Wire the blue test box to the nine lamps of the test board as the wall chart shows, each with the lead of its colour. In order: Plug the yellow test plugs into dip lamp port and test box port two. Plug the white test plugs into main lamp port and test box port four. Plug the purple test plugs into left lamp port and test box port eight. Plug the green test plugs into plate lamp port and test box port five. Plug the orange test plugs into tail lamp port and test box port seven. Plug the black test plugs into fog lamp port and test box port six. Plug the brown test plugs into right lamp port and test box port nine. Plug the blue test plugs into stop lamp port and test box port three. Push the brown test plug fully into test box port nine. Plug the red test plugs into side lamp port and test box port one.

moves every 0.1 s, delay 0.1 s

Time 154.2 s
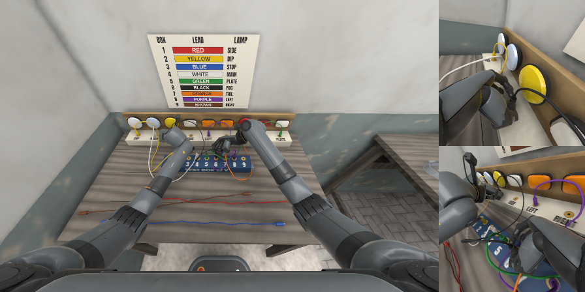C549 R494639357443557441452535580000t512537607i525557611m506545563r486543556e565610282 L436645399517571568599489487001t518465608i525441609m506455563r486457556e434614275 E500549

R500503501
R500505501
R500505501
R499505501
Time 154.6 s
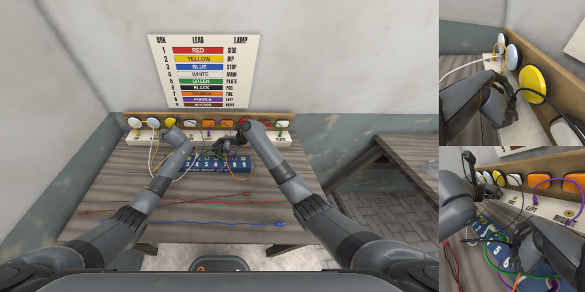C549 R494640358443557441452535580000t512537607i525557611m506545563r486543556e565610282 L436645399517571568599489487001t518465608i525441609m506455563r486457556e434615275 E500549

R500505501t507513494i499486491r500500501
R501505500499500499500t507515493i499484489
Rt507517491i498482487
Rt508519489i499480485
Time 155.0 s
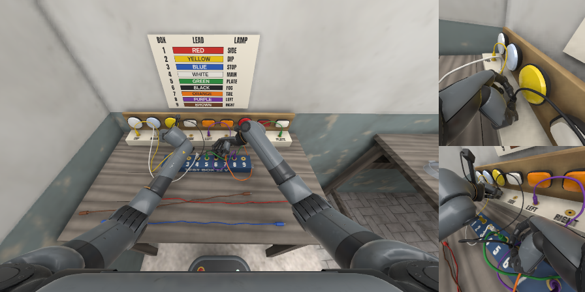C549 R494641358443557441452535580000t512537607i525557611m506545563r486543556e565610282 L436645399517571568599489487001t518465608i525441609m506455563r486457556e434614276 E500549

Rt508521488i498478484
Rt509523487i498477482
hold
R501504501
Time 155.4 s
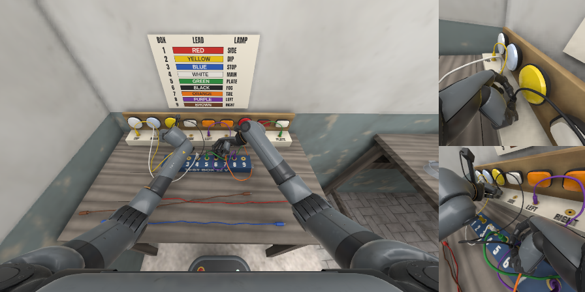C549 R494641358443557441452535580000t512537607i525557611m506545563r486543556e565610282 L436645399517571568599489487001t518465608i525441609m506455563r486457556e434614276 E500549

hold
R501505502499500498500
R501506502499500497500
R501507501
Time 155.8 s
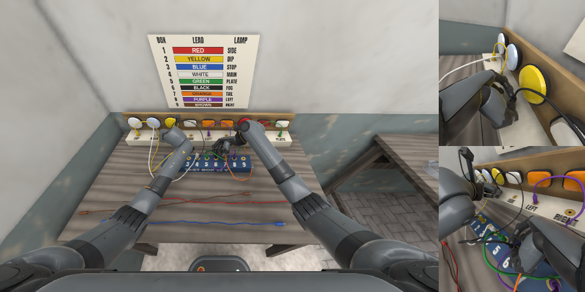C549 R494641358444558441452536580000t512537607i525557611m506545563r486543556e564609283 L436645399517571568599489487001t518465608i525441609m506455563r486457556e434614276 E500549

R502509501
R502510501
R502511501
R502512501
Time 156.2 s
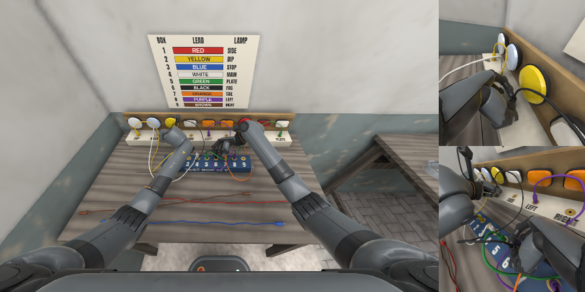C549 R494642358445558441452536580000t512537607i525556611m506545563r486543556e564609283 L436645399517571568599489487001t518465608i525441609m506455563r486457556e434614276 E500549

R502513501
hold
hold
R503508501
R503507501
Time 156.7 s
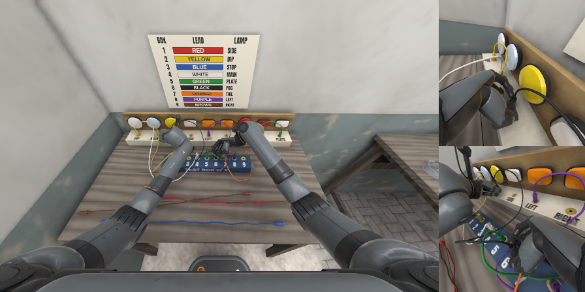C549 R494643358445559441453536580000t512537607i525556611m506545563r486543556e564609283 L436645399517571568599489487001t518465608i525441609m506455563r486457556e434614276 E500549

hold
R502506501
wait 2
R501504501t509522487i498478483 L500502501t503484492i499515491
R500501501500500500500t508515492i499485488m500499503r500499503 L500500501500500500500t501495498i500505498
Rt505501498i500499495m500500506r500499505 L500499501t500501500i500499500
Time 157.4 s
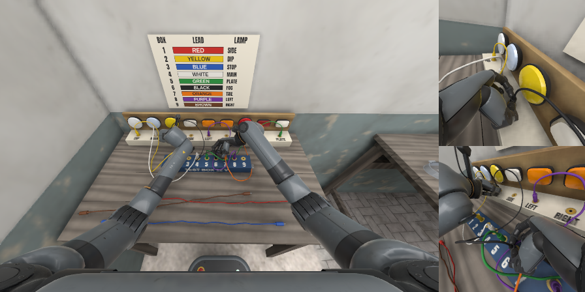C549 R494643358445559441453537580000t512537607i525556611m506545563r486543557e564609283 L436645399517571568599489487001t518465608i525441609m506455563r486457556e434614276 E500549

R500499501500500501500t504492500i501508498m500498508r500497508 L500498500t500502500
R502495503t504491501i501509499m500500506r500498507 L499494499t500503500i500497500
R505488505t505491501i501509500m500500506r500499505 L499487496t500503500i500497500
R509479509t502495500i500503500 L497479488500501500500t500506501i500495500m500501502r500501502e491503491
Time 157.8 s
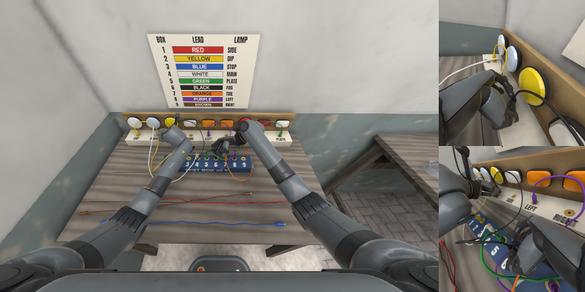C549 R494641358445559441453537580008t516529607i526564609m506544571r487540565e564609282 L436643398517571568599489487004t517468608i525439609m506455563r486457556e434615274 E500549

R511470513t501499500 L495474481500504500500t500504500m500501506r500501505
R510458514 L499477480500512500500m500502507r500501505
R508451511501500498500 L504482483500520500500t500501499m500501507r500501505
R509454497505502490500 L507485486500524501500m500500506r500501505
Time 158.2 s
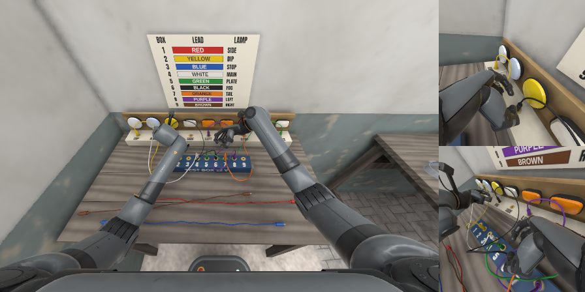C549 R499626364445559441453536580011t518527608i526566609m506544575r487540566e566605287 L435633390525571565596489475010t517472608i526435609m506457569r487459561e429617268 E500549

R513463481509503483500 L509487488500524501500r500501505e474499485
R515474472510503480500 L510488489499524501500
R515484470510503479500 L510489490499525501500
R515492472510503479500 L509490492500525500500m500500501
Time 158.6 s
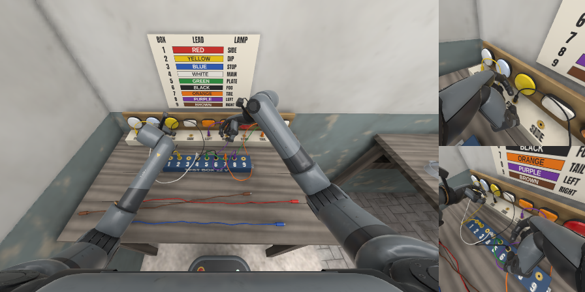C549 R505611356460578453466535587011t518527608i526565609m506544575r487540566e574603287 L440628385546572552581490442010t517472608i526435609m506456574r487460566e418617261 E500549

R514498473510503479500 L509491493500525500500
R512503473510503478500 L509492494499525500500
R512506474511503478500 L510492494499525500500e472481504
R512509475511503479500 L510491494500525500500
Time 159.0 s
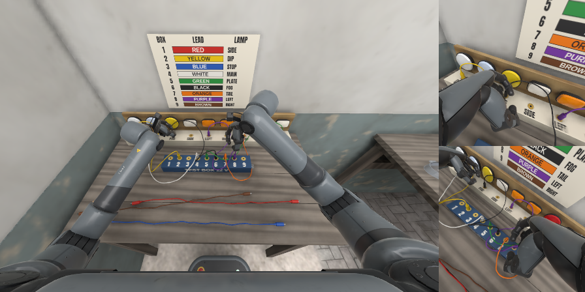C549 R512611345486594469482529594011t518527608i526565609m506544575r487540566e582603283 L444624381561573531554490416011t517473608i526435609m506456575r487460567e408612260 E500549

R511511476510503479500 L510492493500525500500
R510513478510504478500 L511493494499525501500
R510515479510504478500 L511494494499525501500
R509517479510503479500 L511494493499525500500
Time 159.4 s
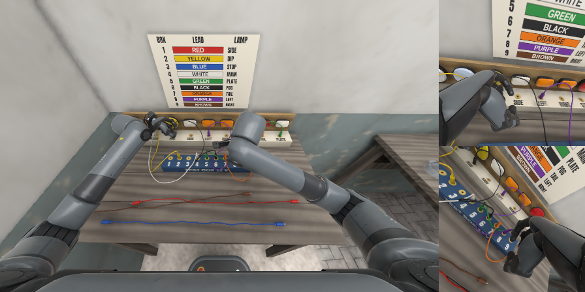C549 R518616335515598485496516599011t518527608i526565609m506544575r487540566e587601281 L450621377567574506519490402011t517473608i526435609m506456575r487460567e398604263 E500549

R507518479511502479500e510472519 L512495493499524500500
R506518481510502481500e514439541 L513497493499522500500
R508518484508503483500e502420551 L512498493499520499500
R509521485507504483500e480418551 L514503492499520499500
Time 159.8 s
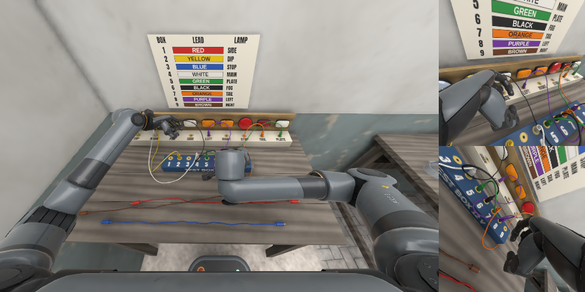C549 R522624327544590500502500600011t518527608i526565609m506544575r487540566e591588290 L455620373565574482484489402011t517473608i526435609m506456575r487460567e396598270 E500549

R510526484508505483500e455425546 L517509489498520499500
R510530484508505483500e438447535 L519517487498519498500
R509533486507504484500e437474522 L520526486498514498500
R507534489505503488500e444495511 L519531487498509498500
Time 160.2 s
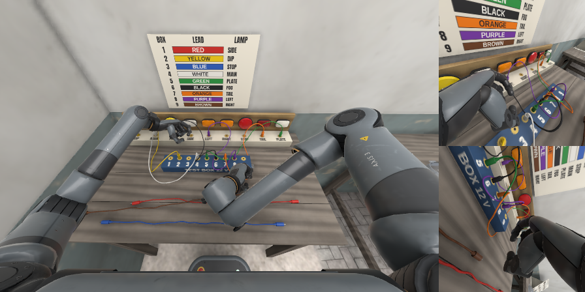C549 R527636320565575507506485599011t518527608i526565609m506544575r487540566e574558309 L463625367559571462457488411011t517473608i526435609m506456575r487460567e400597276 E500549

R505531492503501493500e460502505 L515528489499505498500
R502525496502500496500e472506501 L511522492499503499500
R500517498e482504500 L506516495
R499511499e489501500 L503510498
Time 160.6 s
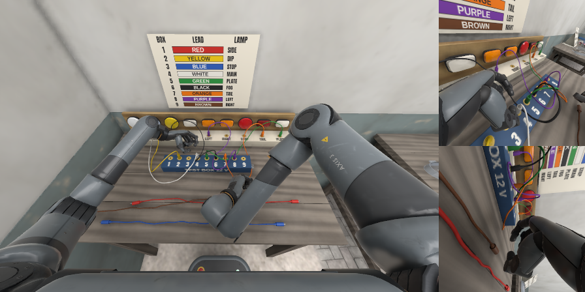C549 R529648317573567510505479598011t518527608i526565609m506544575r487540566e555558312 L468636362557569456450487415011t517473608i526435609m506456575r487460567e404601276 E500549

R500505499e496500500
hold
hold
L501500499
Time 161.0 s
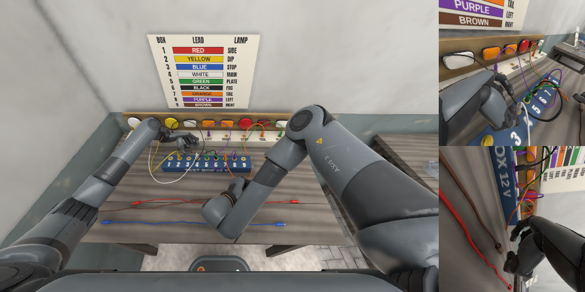C549 R529650317573567510505480598011t518527608i526565609m506544575r487540566e552558312 L469638362557569456450487414011t517473608i526435609m506456575r487460567e405602276 E500549

hold
hold
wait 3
R500499499
hold
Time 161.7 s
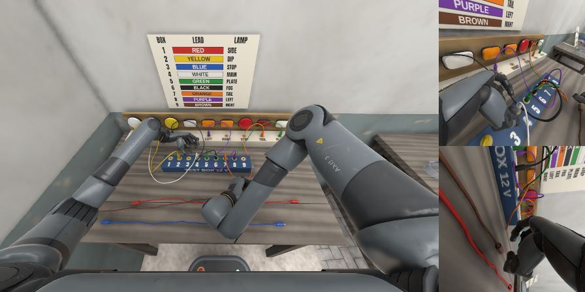C549 R529650317573568510505480598011t518527608i526565609m506544575r487540566e552558312 L469638362557569456450487414011t517473608i526435609m506456575r487460567e405602276 E500549

hold
L501502499
L503505498
L504506497
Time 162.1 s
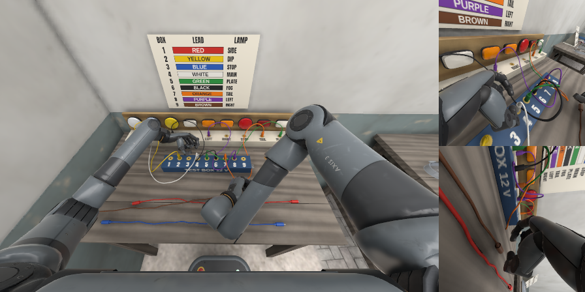C549 R529650317573568510506480598011t518527608i526565609m506544575r487540566e552558312 L469639361557569456450487414011t517473608i526435609m506456575r487460567e405602275 E500549

L503506497
L503505497
L503505497
L504506497
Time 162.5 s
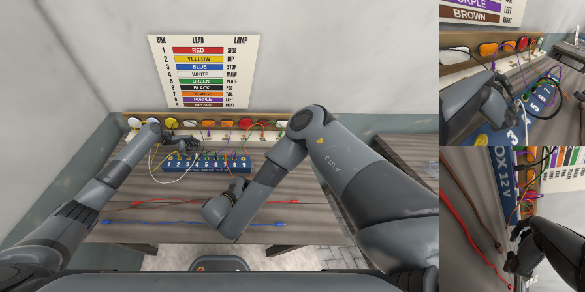C549 R529650317573568510506480598011t518527608i526565609m506544575r487540566e552558312 L471642360557569456450487414011t517473608i526435609m506456575r487460567e405603274 E500549

L504506497500501500500
L503506497
L503505497
L502503498
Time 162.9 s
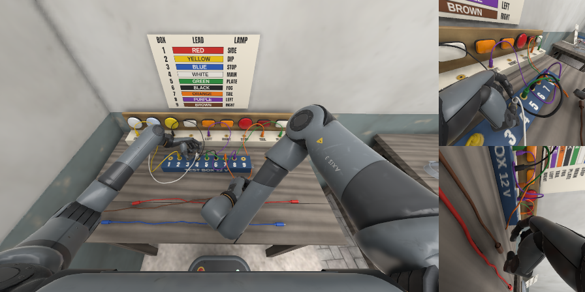C549 R529650317573568510506480598011t518527608i526565609m506544575r487540566e552558312 L472644359556569455449487415011t517473608i526435609m506456575r487460567e406604274 E500549

hold
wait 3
L500500499t500495500i499505500
L501501499
Li499505500
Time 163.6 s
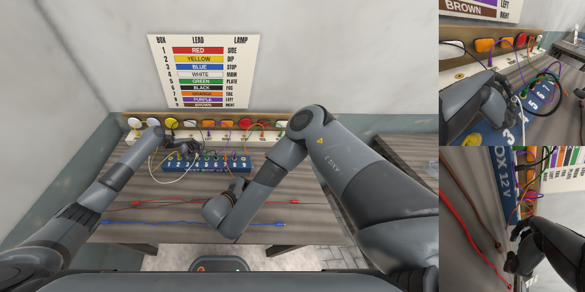C549 R529650317573568510505480598011t518527608i526565609m506544575r487540566e552558312 L473645358557569455449487415007t517470608i525437609m506456575r487460567e406604273 E500549

Li499505500
L500500500i499505500
L500502500t500499500i500501500
L500503500t501498498i500504497
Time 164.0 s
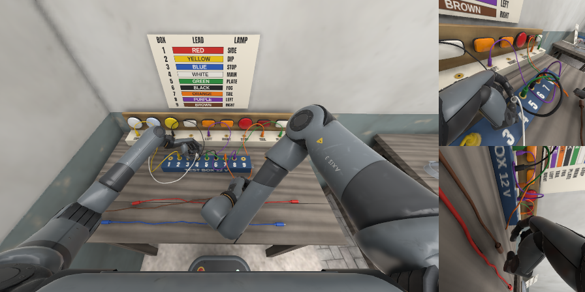C549 R529650317573568510505480598011t518527608i526565609m506544575r487540566e552558312 L473645358557569455449487415002t517468608i525442610m506456575r487460567e406604273 E500549

L500503499t502489495i499511493m500500497r500500498
Lt503482490i499518488r500500497
Lt503480489i498519487m500500497
Lt503479488i498521486m500500497r500500497
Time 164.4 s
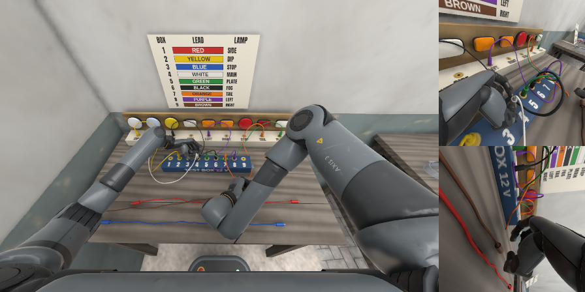C549 R529650317573568510506480598011t518527608i526565609m506544575r487540566e552558312 L473646358557569456449487415001t517467607i525443609m506456572r487460564e407604273 E500549

Lt504478488m500500497r500500497
Lm500500497
Lm500500497r500500497
hold
L500502500500499501500m500500497r500500497
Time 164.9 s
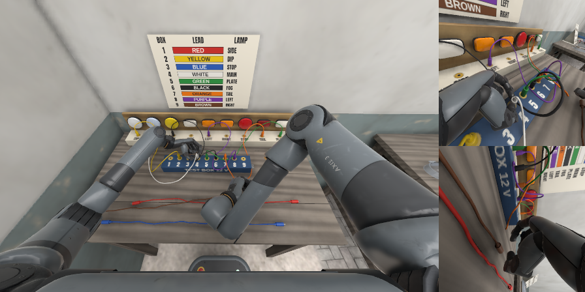C549 R529650317573568510506480598011t518527608i526565609m506544575r487540566e552558312 L473646358557569456449487415001t517467608i525444609m506456568r487460561e407604274 E500549

L500503501499499503500
L500504501m500500497r500499498
L499506500
L499507499
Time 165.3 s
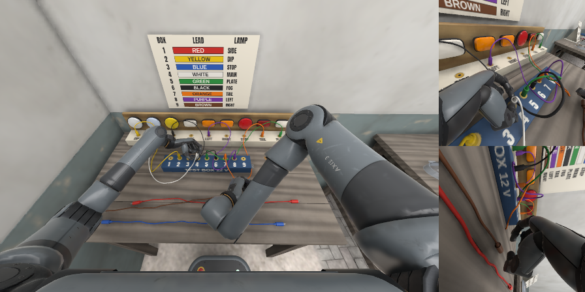C549 R529650317573568510506480598011t518527608i526565609m506544575r487540566e552558313 L473646359555571456450485415001t517467608i525444610m506456565r487459558e407604274 E500549

L499507499m500499499r500499499
R500500501 L500507501
L501507502
L498507499
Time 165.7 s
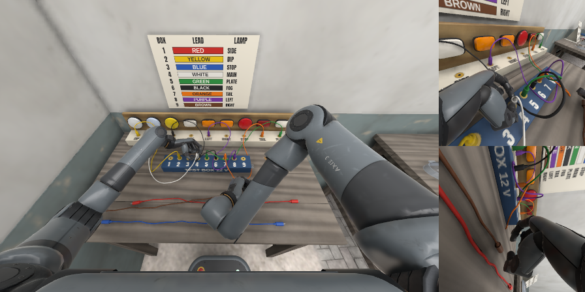C549 R529650317573568510506480598011t518527608i526565609m506544575r487540566e552558313 L473646359555571456450486414001t517468608i525444609m506455564r487458557e407604275 E500549

L496507497
L497507498
L499506500
hold
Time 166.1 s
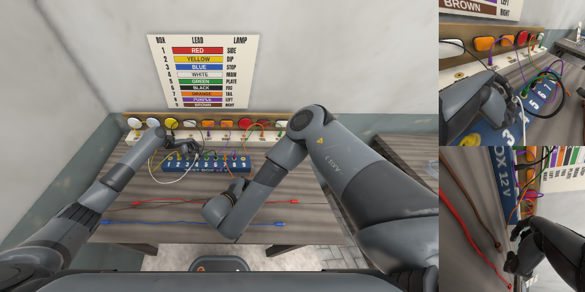C549 R529650317573568510506480598011t518527608i526565609m506544575r487540566e552558312 L472646359555571456450486414002t517468608i525444609m506455563r487458557e406604274 E500549

hold
hold
L499503500500500500500t503482490i499516489r500499500
L500501500t501494497i500506497r500499500
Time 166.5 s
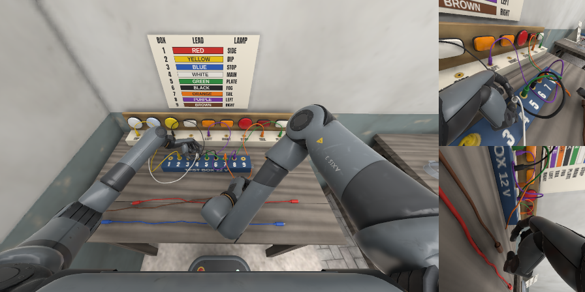C549 R529650317573568510506480598011t518527608i526565609m506544575r487540566e552558313 L473646359555571456450486414002t517467608i525444609m506455563r487458557e407604274 E500549

L500500500t500501500i500499500r500501500
L500499500t500502500r500501500
L499494501t500502500i500497500
L496487502t500503500i500497500
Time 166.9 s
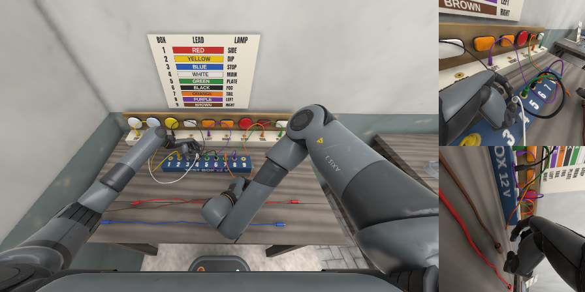C549 R529650317573568510505480598011t518527608i526565609m506544575r487540566e552558312 L473645359555571456450485415003t517469608i525443610m506455563r487458557e407604274 E500549

L490479507t500505500i500493500m500500502r500500502
L482473510501500501500i501493500m500501506r500501505
L470469504502498506500t500502500m500500506r500501505
L458468494503495511500m500500506r500501506
